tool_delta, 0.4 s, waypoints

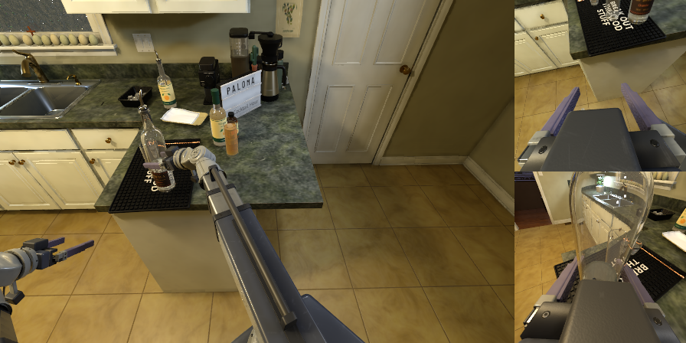R -362 555 661, -83 37 42, 47 6 88, 68. L -530 627 373, 7 67 74, 99 1 -10, 80. Camera 721, 0 68 73, 100 0 0

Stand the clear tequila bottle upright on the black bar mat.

R500516493500500493490 L500500500
